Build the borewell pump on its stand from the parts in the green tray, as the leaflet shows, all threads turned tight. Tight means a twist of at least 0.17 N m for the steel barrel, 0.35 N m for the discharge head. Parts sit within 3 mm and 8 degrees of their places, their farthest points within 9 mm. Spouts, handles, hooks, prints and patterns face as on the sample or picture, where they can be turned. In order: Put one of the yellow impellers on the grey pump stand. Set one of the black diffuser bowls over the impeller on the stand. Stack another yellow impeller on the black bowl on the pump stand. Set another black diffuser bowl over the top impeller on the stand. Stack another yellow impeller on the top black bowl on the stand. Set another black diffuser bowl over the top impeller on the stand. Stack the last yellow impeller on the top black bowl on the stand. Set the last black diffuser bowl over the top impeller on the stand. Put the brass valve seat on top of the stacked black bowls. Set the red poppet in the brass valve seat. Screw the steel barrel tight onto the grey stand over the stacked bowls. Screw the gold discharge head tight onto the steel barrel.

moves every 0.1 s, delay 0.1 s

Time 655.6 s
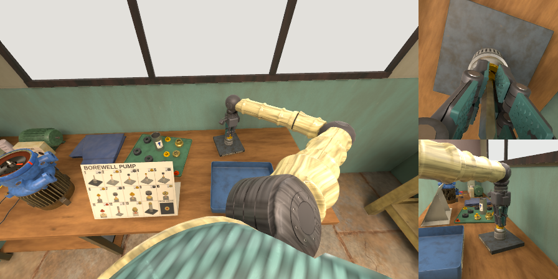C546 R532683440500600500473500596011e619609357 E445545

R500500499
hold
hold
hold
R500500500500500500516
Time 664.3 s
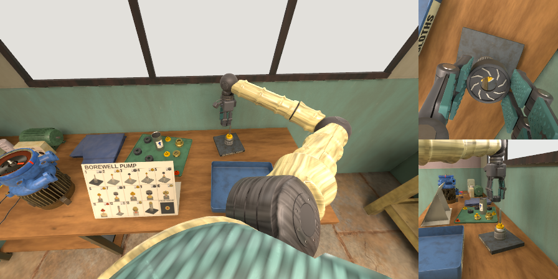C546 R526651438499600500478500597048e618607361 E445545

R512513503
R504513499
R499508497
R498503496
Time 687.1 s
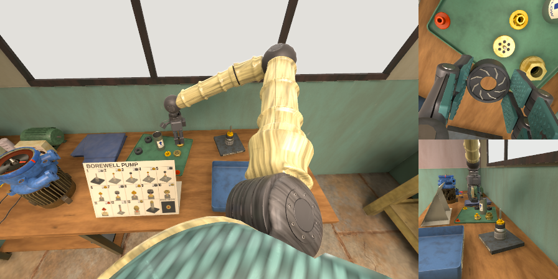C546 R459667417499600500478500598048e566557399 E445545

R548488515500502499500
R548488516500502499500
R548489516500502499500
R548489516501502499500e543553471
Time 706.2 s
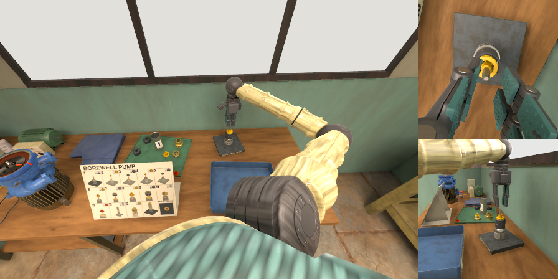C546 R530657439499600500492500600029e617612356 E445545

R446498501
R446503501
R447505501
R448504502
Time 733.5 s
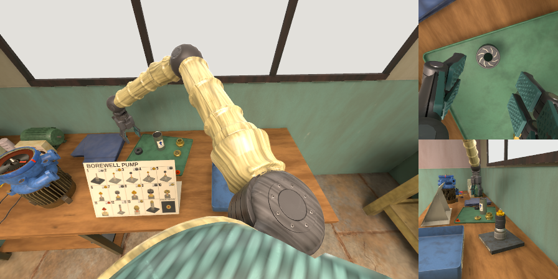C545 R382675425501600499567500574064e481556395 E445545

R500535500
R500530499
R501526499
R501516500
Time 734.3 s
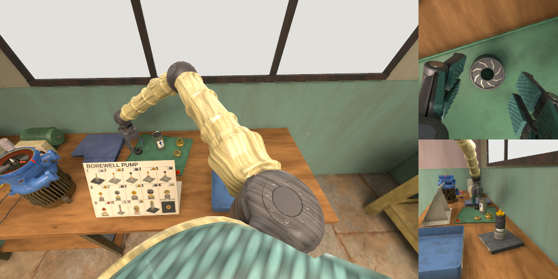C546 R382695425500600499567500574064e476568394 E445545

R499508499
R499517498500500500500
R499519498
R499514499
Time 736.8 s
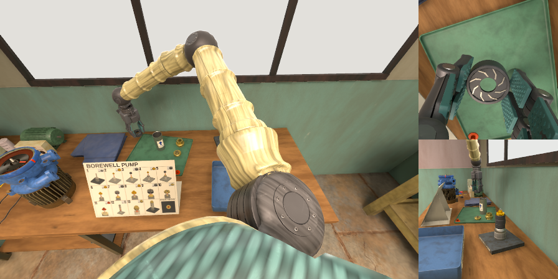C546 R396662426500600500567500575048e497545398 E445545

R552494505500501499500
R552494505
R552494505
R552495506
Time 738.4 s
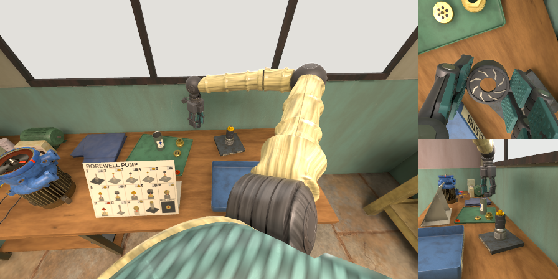C546 R483653436499600500569501573048e592572389 E445545

R540496504e529551476
R545495504e528546473
R548493504e526544471
R551493504
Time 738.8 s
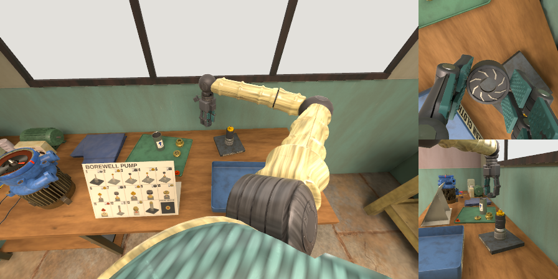C546 R500652437499600500569501573048e604597377 E445545

R551494504500501498500
R549495503
R544499503
R535505502
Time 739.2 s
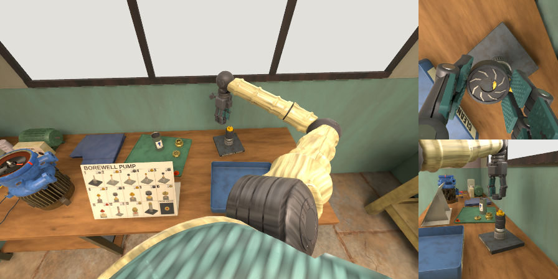C546 R521650438499600500570501572048e612613362 E445545

R520513499
R507515498
R501511498
R499505498
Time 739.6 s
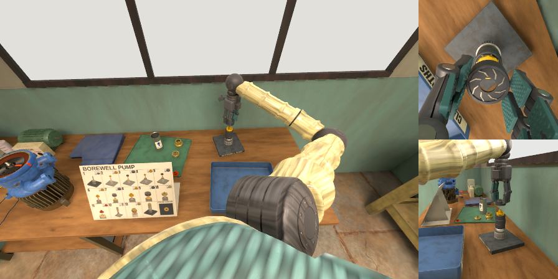C546 R531655438500600500570500572048e615617354 E445545

R498502498
R498501498
hold
hold
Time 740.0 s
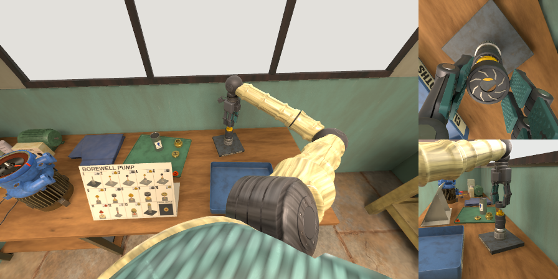C546 R531657437501600500570500572048e615617353 E445545

R499500499
hold
hold
hold
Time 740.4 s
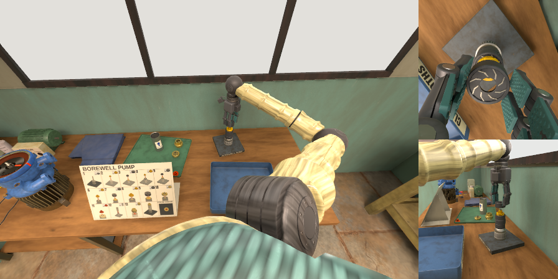C546 R531657438501600500570500572048e616617354 E445545

R499501499
hold
hold
R500506501500501501500
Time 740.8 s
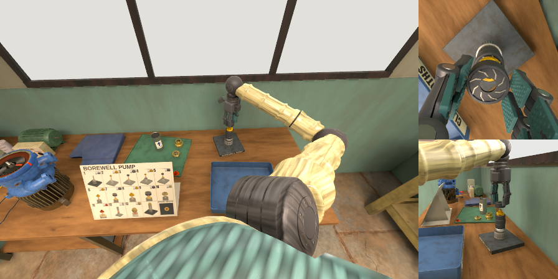C546 R531657438501600500570500572048e616617355 E445545

R500511501
R500513500
R500512499e499507498
R500513499
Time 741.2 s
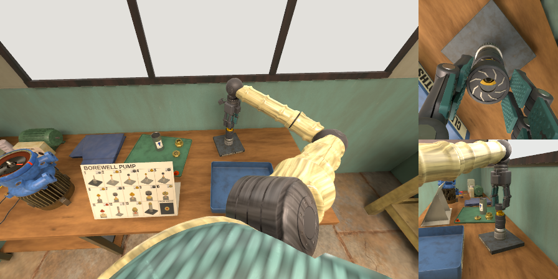C546 R532661439500600500570500571048e617618355 E445545

R500514500
R500513500
R500509499
R500505499
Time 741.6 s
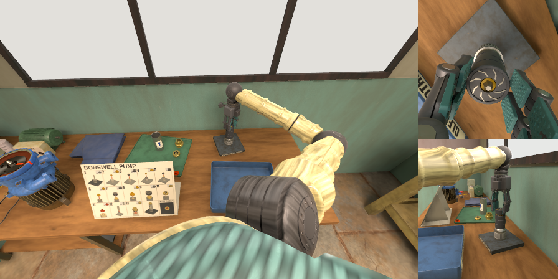C546 R532666440500600500570500571048e617620355 E445545

hold
hold
R500501500
hold
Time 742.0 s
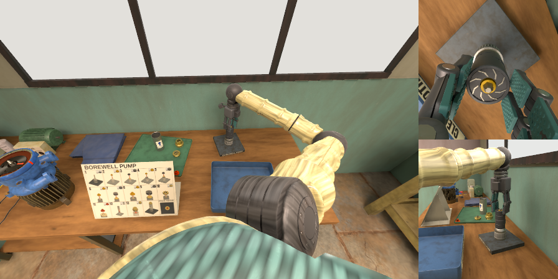C546 R533667441500600500570500571048e618620356 E445545

hold
hold
R500501500500500500513
hold
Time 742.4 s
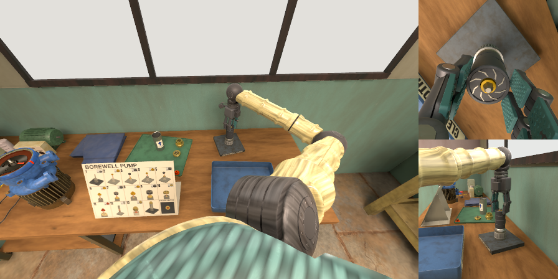C546 R533667442500600500570500571048e618620357 E445545

hold
hold
R500495499
R499485498
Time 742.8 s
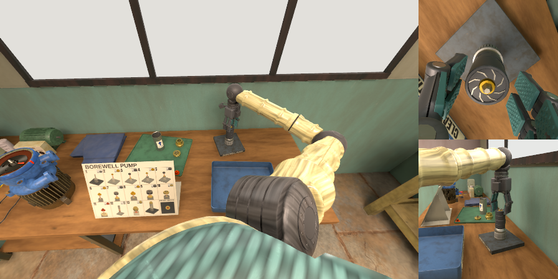C546 R533667442500600500570500571061e618620357 E445545

R495475497500500500503
R486466495500501500500
R474468491500503500500
R459482488501504500500
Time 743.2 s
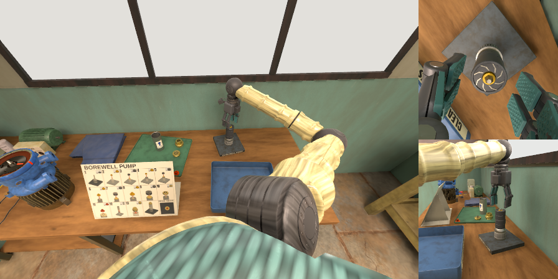C546 R530657440499600500571501571064e616617357 E445545

R450497485500505499500
R447501484500506499500e481478526
R446502484500506500500
R447502485500506501500
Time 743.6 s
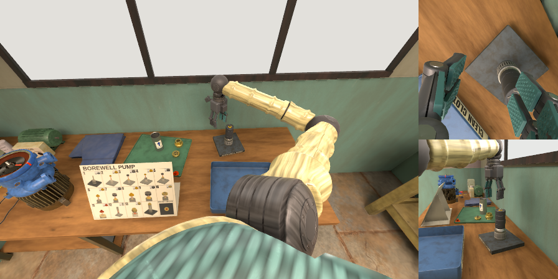C546 R510654433500600500576499565064e608608366 E445545

R450502486500506501500
R456503488500505501500
R462503490500505501500
R464502491500504501500
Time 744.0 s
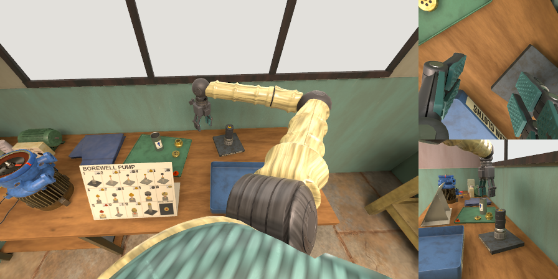C546 R488655427501600500581499558064e597587379 E445545

R464502492500503501500
R463503493500503501500
R460505492500503501500
R456506491500502501500
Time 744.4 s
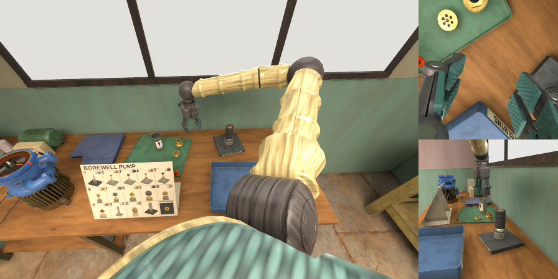C546 R473656424501600501584499554064e581561389 E445545

R453507491500502501500
R451509491
R459516493499501502500
R475525497499501502500
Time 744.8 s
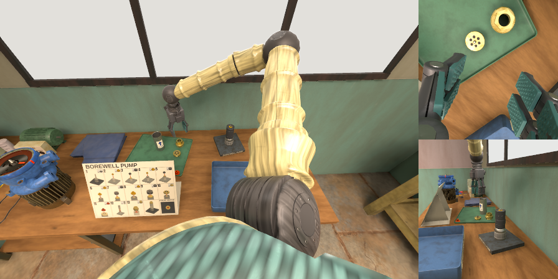C546 R453658421501600501586498552064e557545398 E445545

R489532502
R497535503
R499535500
R500533498
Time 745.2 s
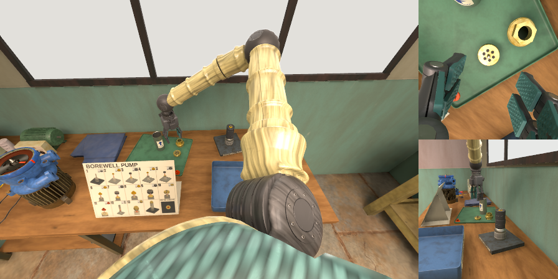C546 R446671421500600500586500551064e544546401 E445545

R500533498
R499533499
R500531500
R501525501
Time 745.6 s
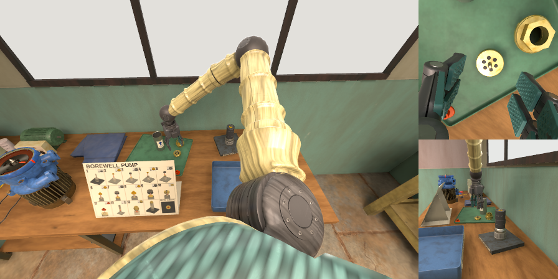C546 R446686421500600500586500551064e537552403 E445545

R502516500
R500506500
hold
hold
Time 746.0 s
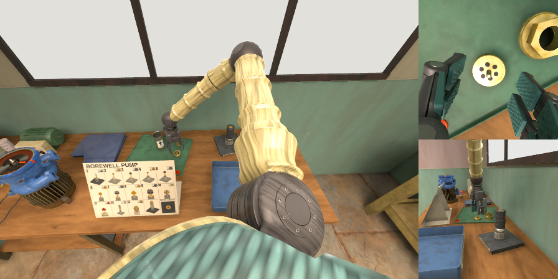C546 R446694421499600500586501551064e534555404 E445545

hold
hold
R501500500
R501499500
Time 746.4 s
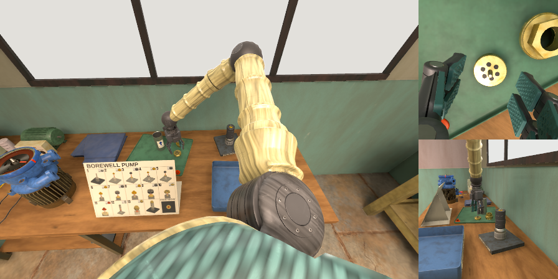C546 R446694421499600500586501551064e534555404 E445545

hold
hold
hold
R500502500500500500497
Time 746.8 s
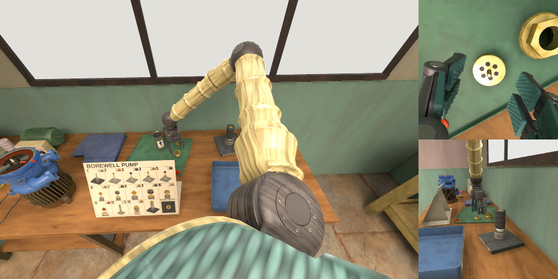C546 R447694421499600500586501551064e534555404 E445545

R501510500
R500517501
R500520501
R500519499
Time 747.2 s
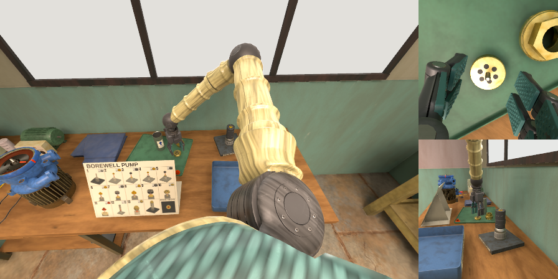C546 R447698422499600500586501551061e532557405 E445545

R500514499501500500500
R499508499
R499503499
hold
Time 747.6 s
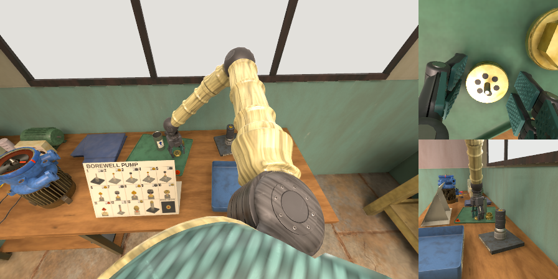C546 R447705422500600500586500551061e528560405 E445545

hold
R501500500500500500483
hold
R500499499
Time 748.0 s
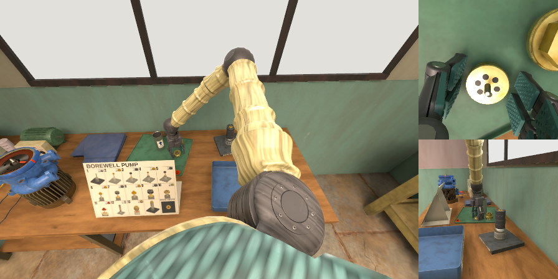C546 R447705422500600500586500551060e528560405 E445545

hold
hold
R499499499500500500495
hold
hold
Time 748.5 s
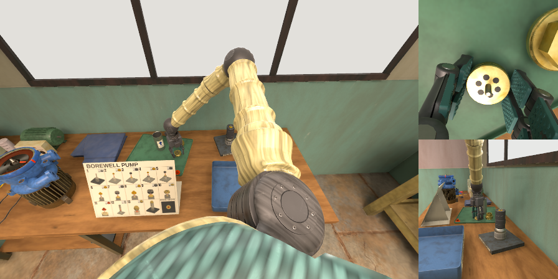C546 R447705421500600500586500551048e528560405 E445545

hold
hold
hold
R500498499
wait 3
R499486499
R499472499
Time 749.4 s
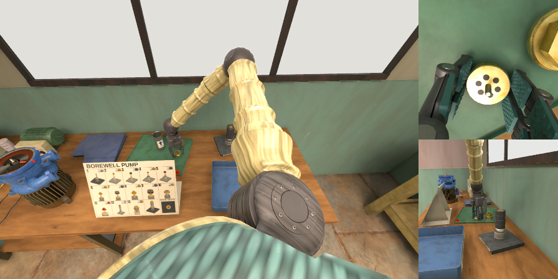C546 R447705421500600500586500551048e528560405 E445545

R500458499
R503451499
R517455499
R533464499500501499500
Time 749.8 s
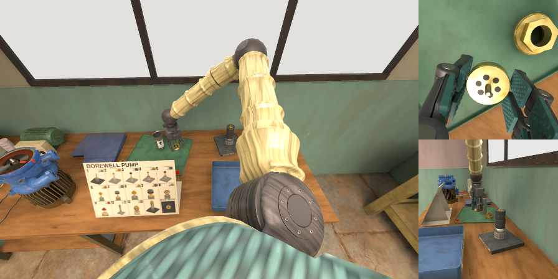C546 R448686421499600501586500551048e538553404 E445545

R546476500499502499500e563507490
R551484500499502500500e568518487
R548488502e567523484
R542488504500501499500
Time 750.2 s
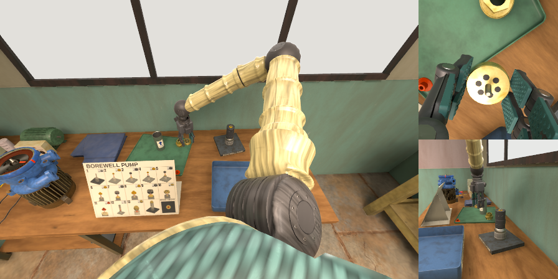C546 R468677422499600500587501549048e565554399 E445545

R537488505500502499500
R531488505500502499500
R527489505500503499500
R527490505500504499500e537557477
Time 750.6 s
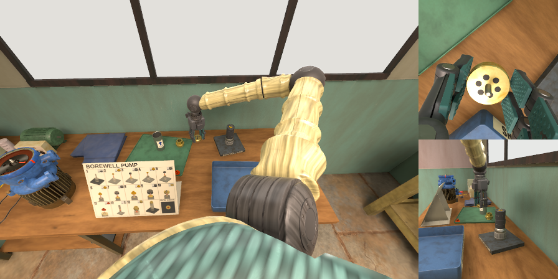C546 R483671424499600500589501546048e589571390 E445545

R533487509500504499500e537555472
R543481514500505499500e536549468
R548478516500506499500
R548478516501506499500
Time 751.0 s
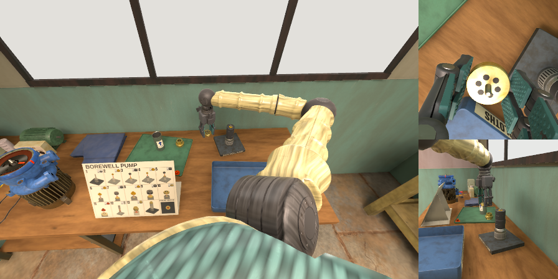C546 R500665429499600500592501540048e605595377 E445545

R547479516501505499500
R547478516500505499500
R546479516500506498500
R543483515501506498500
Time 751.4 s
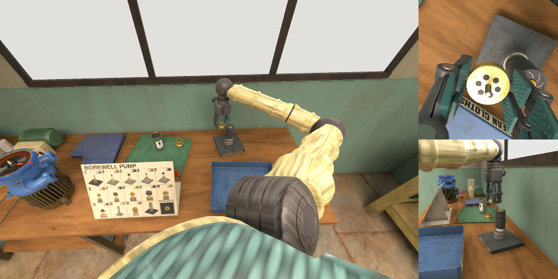C546 R520656435499600500595501532048e614610362 E445545

R532495510501504499500
R518509504500502499500
R507512501
R500509498
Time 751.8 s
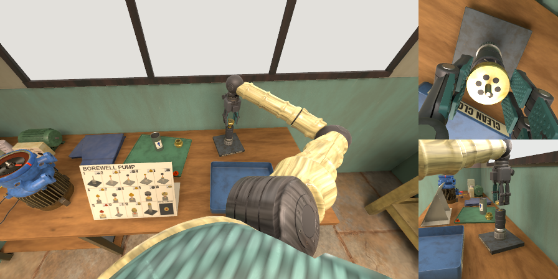C546 R531657438500600500596500527048e617614355 E445545

R498504497
R498501496
hold
hold
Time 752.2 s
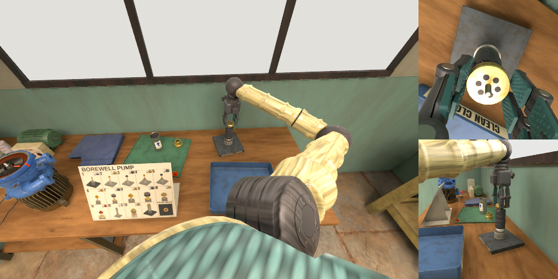C547 R530660437500600500596500527048e616614352 E445545

hold
hold
R499499499
hold
R499500499
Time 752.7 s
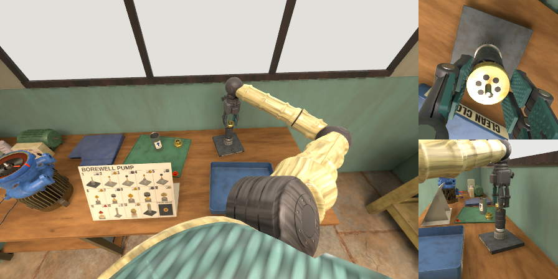C547 R530659436500600500596500527048e616614352 E445545

R498501499
hold
R499500499
hold
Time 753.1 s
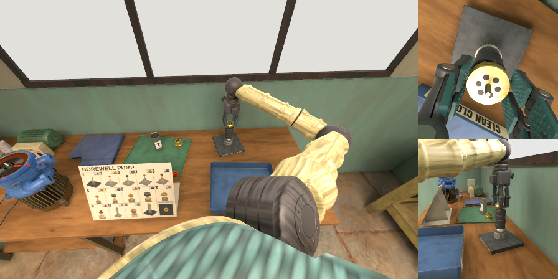C546 R530660437500600500596500527048e617614353 E445545

hold
R499504499
R499508499500499500500
R500510499
